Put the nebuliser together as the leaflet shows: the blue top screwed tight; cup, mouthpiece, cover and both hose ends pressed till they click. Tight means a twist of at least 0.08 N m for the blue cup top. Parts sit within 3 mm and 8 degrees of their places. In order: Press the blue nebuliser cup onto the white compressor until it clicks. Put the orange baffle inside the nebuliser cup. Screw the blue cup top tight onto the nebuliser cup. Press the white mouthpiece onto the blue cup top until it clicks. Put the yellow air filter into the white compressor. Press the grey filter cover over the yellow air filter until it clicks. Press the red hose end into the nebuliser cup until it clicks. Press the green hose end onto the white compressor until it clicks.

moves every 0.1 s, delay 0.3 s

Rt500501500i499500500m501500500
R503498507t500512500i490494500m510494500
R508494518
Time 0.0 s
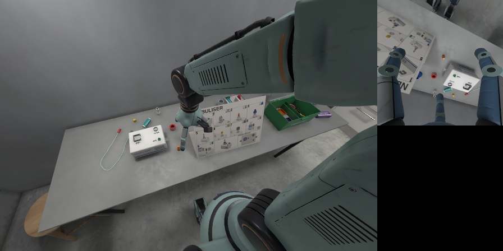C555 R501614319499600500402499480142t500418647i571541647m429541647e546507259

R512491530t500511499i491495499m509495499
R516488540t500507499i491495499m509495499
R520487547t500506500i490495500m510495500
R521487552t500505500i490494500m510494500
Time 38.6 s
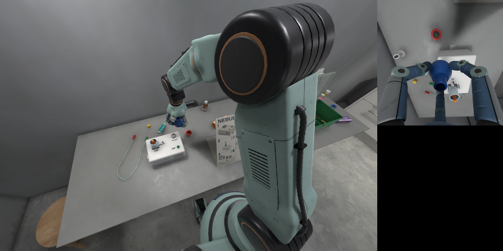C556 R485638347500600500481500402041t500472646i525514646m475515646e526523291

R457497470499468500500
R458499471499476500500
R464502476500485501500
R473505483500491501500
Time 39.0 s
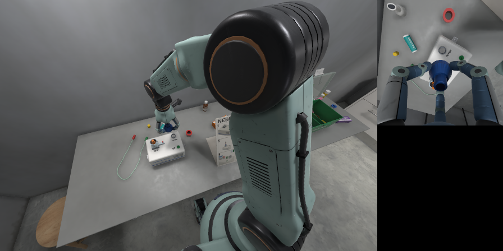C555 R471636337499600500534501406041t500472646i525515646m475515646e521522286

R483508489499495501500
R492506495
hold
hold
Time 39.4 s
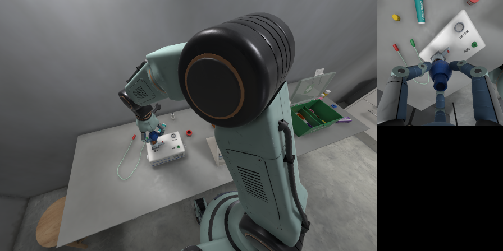C555 R455636326500600500558500419041t500472646i525515646m475515646e513524284

hold
hold
R500506500501500499500
R500513500
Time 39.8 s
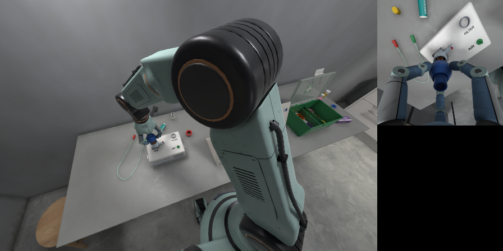C555 R453638325499600499560500420041t500472646i525515646m475515646e512525284

R500516500501500499500
R500515500
R500512500501500500500
R500508500
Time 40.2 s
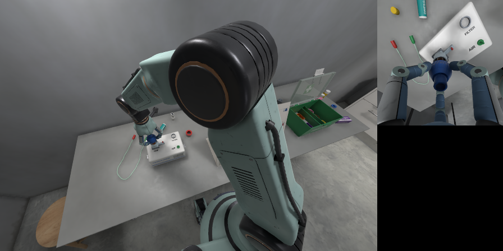C555 R453641325500600500560500420041t500472646i525515646m475515646e511526285

R500504500
hold
hold
R500500500
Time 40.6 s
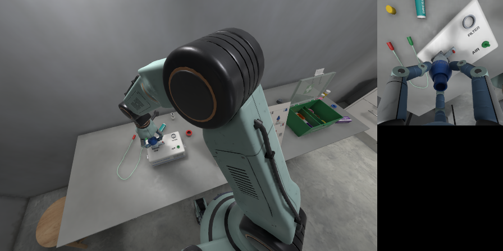C555 R453646325500600501560501420041t500472646i525515646m475515646e509528286

R500502500
R500505500
R500506500
R500505500
R500505500
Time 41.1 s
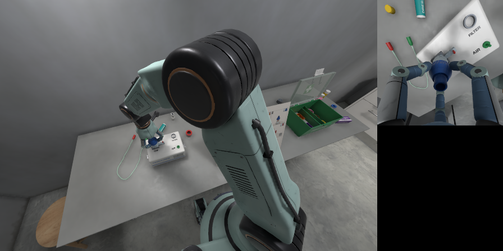C555 R453647325500600501560501420041t500472646i525515646m475515646e508528286

R500505500m518491492
R500500500
hold
hold
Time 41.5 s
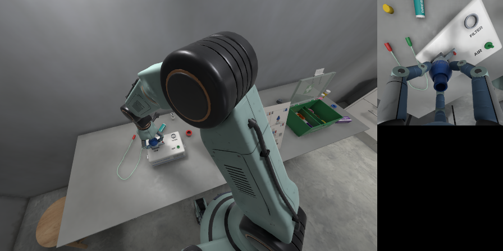C555 R453649325500600501560501420041t500473646i525515646m475515646e507529287

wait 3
R500500499500513500500
R500500499500528500500
R500501500500540500500
R500501500500549501500
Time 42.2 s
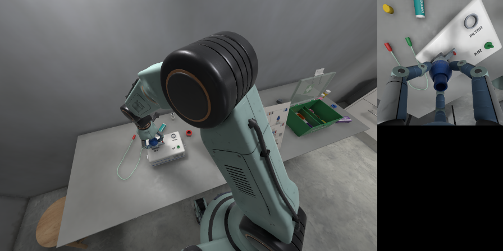C555 R453648325500600501560501420041t500473646i525515646m475515646e508529287

R500501499500552501500
R499501499500553501500
R499501500501552501500
R499501500501552501500
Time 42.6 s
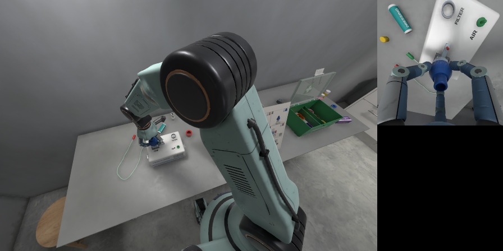C555 R453649325500600501507501400041t500472646i525515646m475515646e508529287

R499501499500553501500
R499501500500552501500
R499501500500553501500
R499501500501553501500
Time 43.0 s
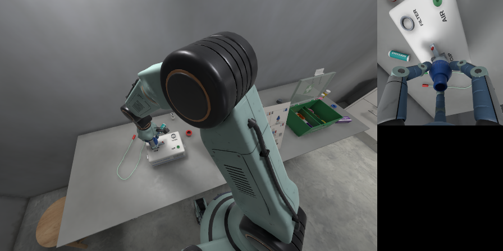C555 R453649325500600501433501426041t500472646i525515646m475515646e507529287

R499501500501553501500
R499500500501552501500
R499501500501553501500
R499501501501553501500
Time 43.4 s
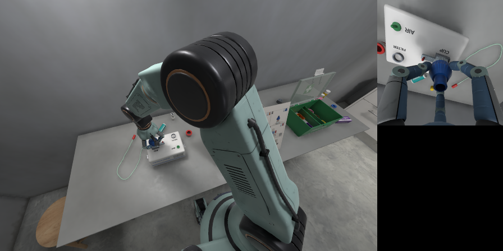C555 R454649325500600501400500496041t500472646i525515646m475515646e507529287

R499500501500553501500
R499501501501553501500
R499501501501553501500
R499500501501553501500
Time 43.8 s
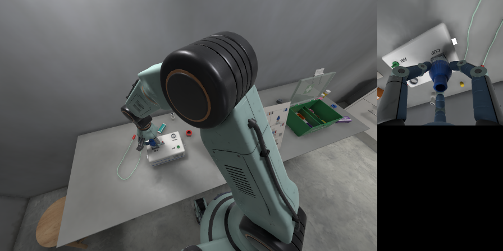C555 R454649325500600501427499569041t500472646i525515646m475515646e507529287

R499500501501553501500
R500501501501553501500
R500501501500551501500
R500500501500552501500
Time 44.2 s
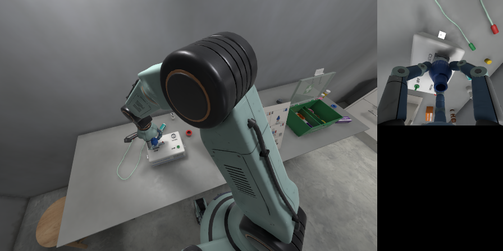C555 R453649325500600501499499600041t500472646i525515646m475515646e507529287

R500500501501553500500
R500501500501553500500
R500501500500553501500
R500500500500552501500
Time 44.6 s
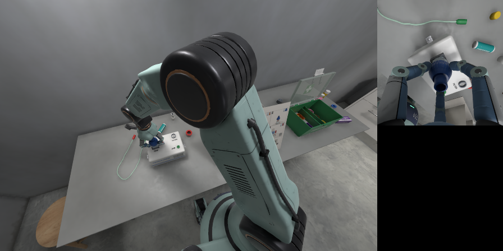C555 R453649325500600501571499570041t500472646i525515646m475515646e508529287

R500500500500546501500
R500500500501537500500
R500500500501522500500
hold
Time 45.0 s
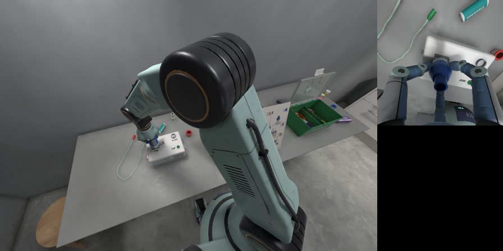C556 R453649325500600501600500498041t500472646i525515646m475515646e507529287

hold
hold
Rt500508497i491495497m509496497
Rt500499500i499500500m501500500
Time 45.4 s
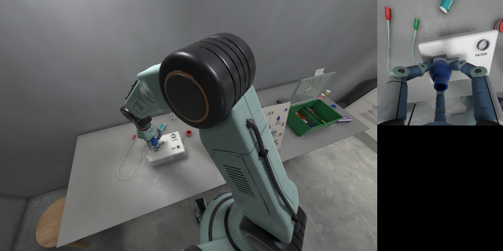C555 R453649325500600502593500463041t500472646i525515646m475515646e507529287

Rt500498500i502501500m498501500
Rt500496500i503502500m497502500
Rt500497500m497502500
hold
Rt500497500m499500500
Ri501501500m499500500
R500500500499493500500
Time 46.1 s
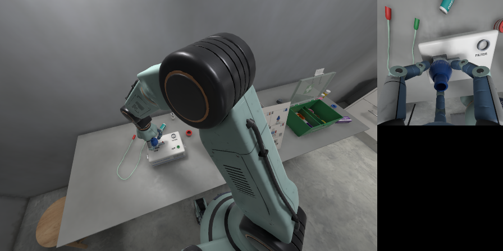C555 R453649325500600502593500464050t500468646i529517646m472517646e507529287

R500500500499481500500t500499500
R500500500500469499500m499500500
R500500500500458499500i501500500
R500500500499452499500
R500500500499450499500m499500500
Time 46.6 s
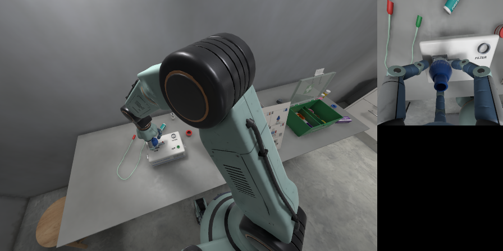C555 R453649325500600501597500476053t500466646i530518646m471517646e507529287

R500500500500450499500
R500500500500450499500
R500500500499450499500
R500500500499451499500
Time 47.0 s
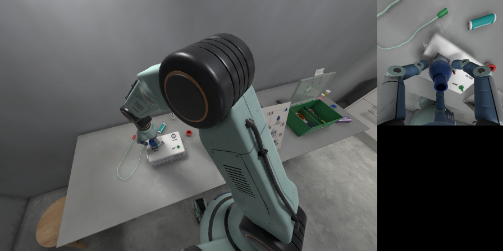C555 R453649325501600501590499544054t500465646i530518646m470517646e507529287

R500500500499450499500
R500500500499450499500
R500500500500450499500
R500500500500450499500
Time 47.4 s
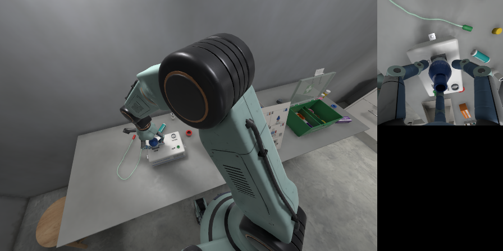C555 R453649325501600502535498594054t500465646i530518646m470517646e507529287

R500500500499449499500
R500500500499450499500
R500500501500450499500
R500500500500450499500
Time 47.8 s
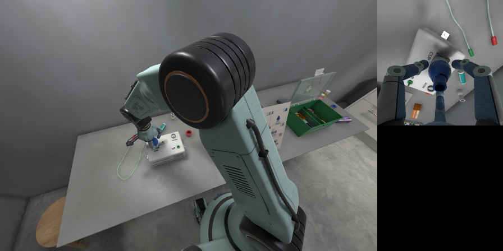C555 R453649325501600502460498592054t500465646i530518646m470517646e507529287

R500500500499450498500
R500500500499449498500
R500500500500450499500
R500500500500450499500
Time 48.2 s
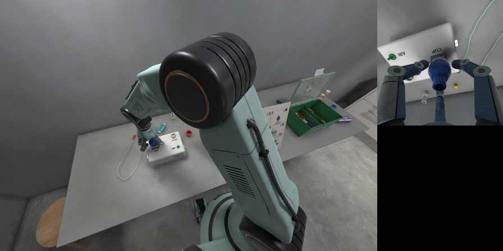C555 R453649325500600502408499539054t500465646i530518646m470517646e507529287

R500500500499454499500
R500500500499459499500
R500500500500471499500
R500500500500487500500
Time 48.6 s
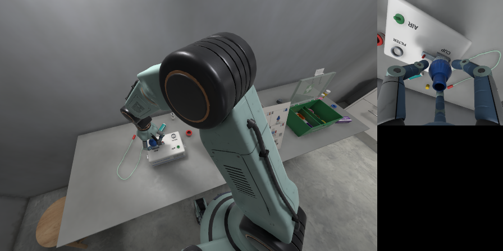C555 R453649325500600502407501464054t500465646i530518646m470517646e507529287

hold
R500500500500500500500
hold
Rt500504500i496498500m503498500
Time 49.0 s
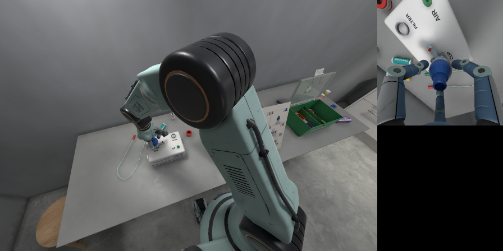C555 R453649325500600502430502429054t500465646i530518646m470517646e507529287

hold
Rt500504500
Rt500504500i496498500m503499500
Rt500501500m503499501
Rt500499500i501500500m503499501
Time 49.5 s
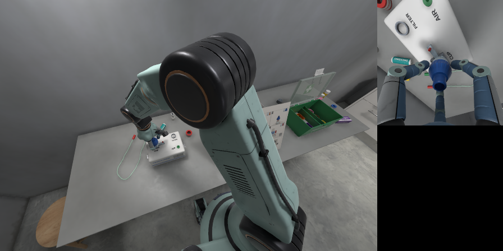C555 R453649325500600502430502429049t500468646i528516646m471516646e507529287

Rt500503499i497498499m502499500
Rt500510497i490494496m509495496
Rt500515495i482489493m516491493
Rt500516495i480489492m517490492
R500500500500507500500i481489492
R500500500500520500500
R500500500500534501500
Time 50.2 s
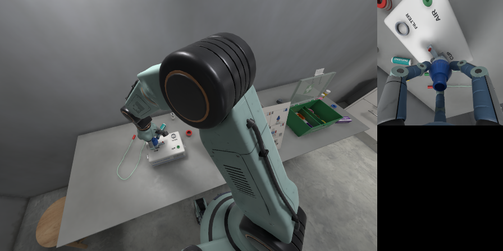C556 R453649325500600502430502429042t500471646i525515646m476514646e507529287

R500500500501545501500i482488492
R500500500501551501500
R499500500500554502500
R500500500500554502500
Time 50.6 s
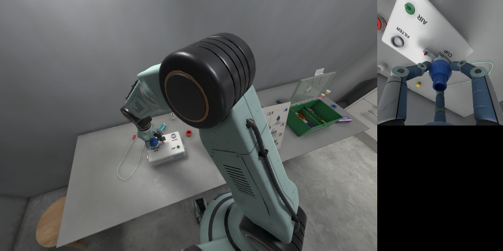C556 R453650325500600502409501459041t500471646i525515646m476514646e507529287

R500500500501554501500
R499500500501553501500
R499500500500553502500
R499500500501553502500
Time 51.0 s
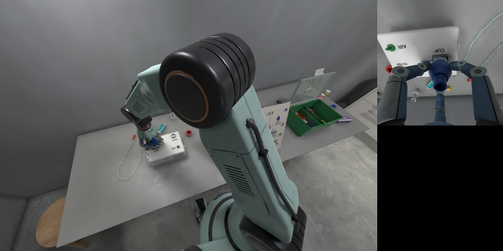C556 R454650325501600502407500538041t500471646i525515646m476514646e507529287

R499500500501553501500
R499500500501553502500
R499500500501554502500
R499500500501550501500
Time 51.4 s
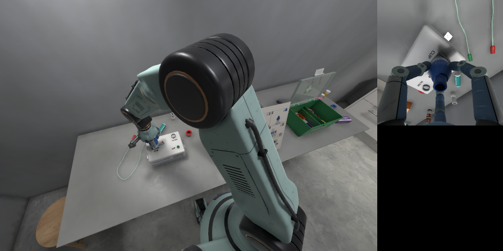C556 R453650325501600501463499593041t500471646i525515646m475514646e507530287

R499500501501543501500t500515494m517492493
R499500501501535501500
R499500501501526501500
R499500501501520501500
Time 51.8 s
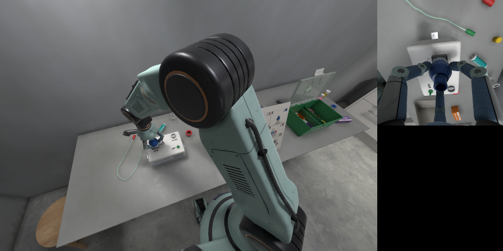C555 R453650325501600501538499592041t500472646i524515646m475514646e507530287

R499500501501518501500
R499500501501517500500
R499500501501518500500
R499500501501518500500
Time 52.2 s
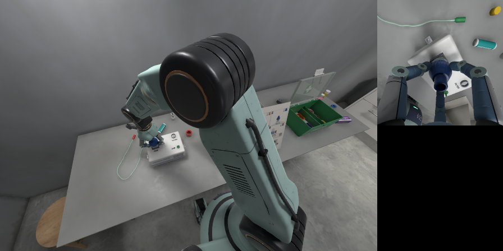C555 R453650325500600501570499571041t500472646i525516646m476515646e507529287

R500500501501518501500
R500500501500518501500
R500500501500518500500
R500500501501518500500
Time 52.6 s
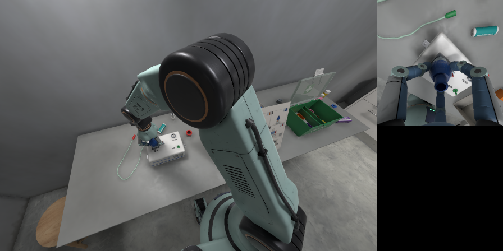C555 R453650325500600502587499549041t500472646i525515646m476515646e507529287

R500500501501518500500
R500500501501515500500
R500500501500511500500
R500500500500498500500t500514495i480490491m514488493
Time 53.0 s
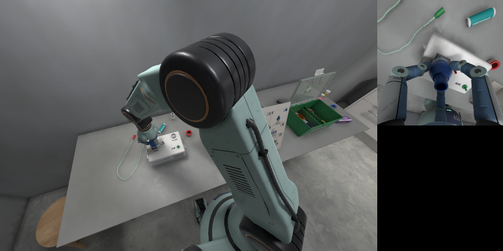C555 R453650325500600502597500524041t500472646i526515647m477516646e507529287

hold
R500500501
hold
hold
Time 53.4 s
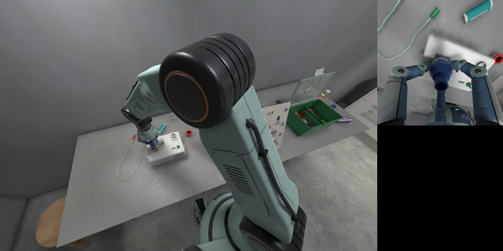C555 R453650325500600502599500517041t500472646i526515647m477516646e507529287

R500500501500500500500t500510497i485492494m510492496
Rt500503499i495498499m503497499
Rt500499500i501501500m499501500
Rt500497500i503502500m497502500
R500500500t500495500i504502500m496502500
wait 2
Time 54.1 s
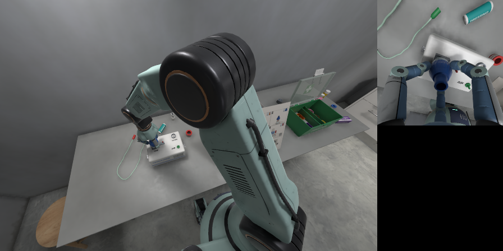C555 R453650325500600501598500518044t500471646i527516647m475517646e507529287

R500500500t500498500m498500500
Rm498500500
Rm498500500
R500499500
Rm499500500
R500496500
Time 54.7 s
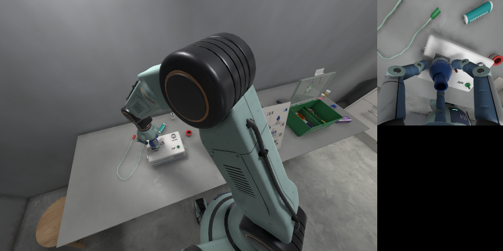C555 R453650325500600502598500517053t500465646i530517647m471518646e507529287

R500489500
R500481501
R502475504500498500500
R503471511500496499500
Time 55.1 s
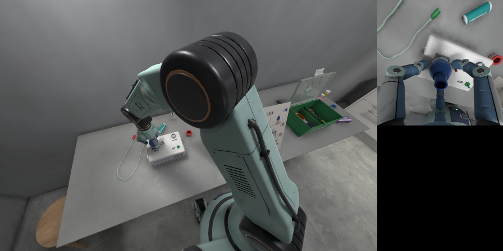C556 R453648325500600502598500518054t500465646i530517647m470518646e508529287

R506473523500492499500
R508479535500487499500
R510489546501479498500
R511498550501472497500
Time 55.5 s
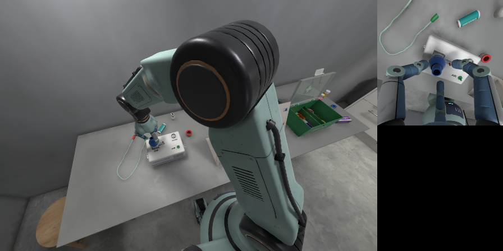C555 R454637328500600502598499522054t500465646i530517647m470518646e511525285

R510506546501468497500
R509513538502467497500
R509517535502465496500
R509518533501465496500
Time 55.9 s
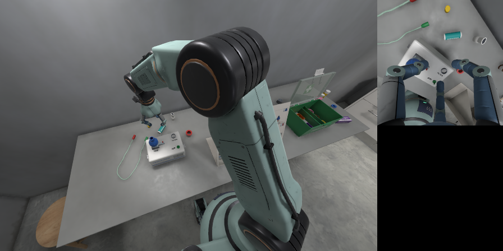C556 R459633348502600503584497554054t500465646i530517647m470518646e513529291

R510521533500466496500
R511524535500466496500
R513529539501469496500
R514530539501474497500
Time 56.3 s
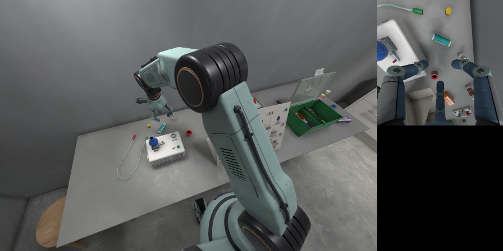C555 R463641363505600506546492589054t500465646i530517647m470518646e510537300

R512529534500482498500
R510526528500489498500
R507520519501494499500
R504515511501497500500
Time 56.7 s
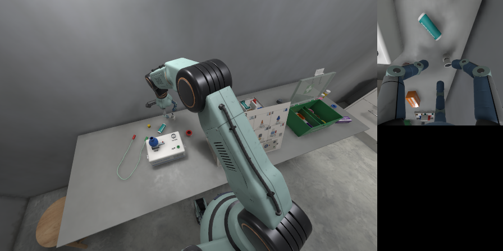C555 R468654380507599509503491600054t500465646i530517647m470518646e509549311

R502508505
hold
hold
hold
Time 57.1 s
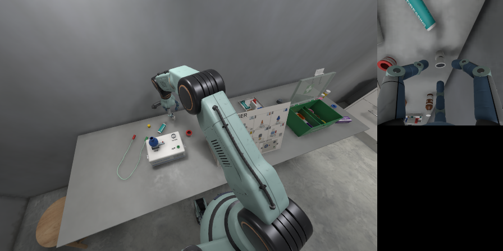C555 R471662388507599509495491599054t500465646i530517647m470518646e509559317

hold
R500508500t500504500i496498499m503497500
R499518499
R500524500t500504500m503498500
R501526501i497498500m502499500
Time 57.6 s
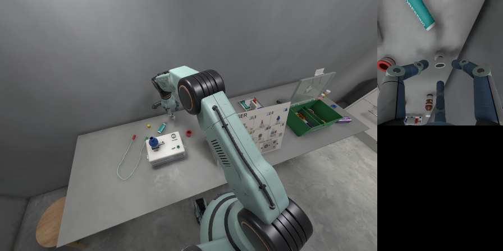C555 R471662388507599510495490599054t500465646i530517647m470518646e509560317

R501523501t500505499i493496498m507497498
R500519501t500501500i498499500m502499500
R500515501t500505499i495497499m506497499
R500511500t500498501i503502501m498501501
